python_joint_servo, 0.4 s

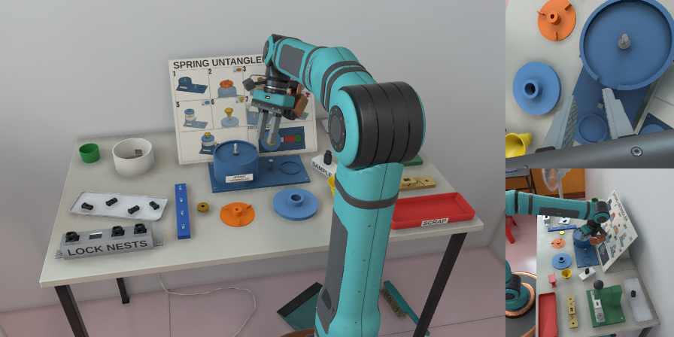R joints 11 -1 107 14 94 57, 565 -44 126, -28 30 -91, 91 38 -16, 31. Base. Camera -351 371 771, 74 -30 -60, -38 -93 0
arm.servo_j([0.194, -0.016, 1.859, 0.246, 1.649, 0.990])
arm.gripper.move(0.031)
base.move(0.000, 0.000, 0.000)

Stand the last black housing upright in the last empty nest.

arm.servo_j([0.405, 0.055, 1.738, 0.228, 1.573, 1.073])
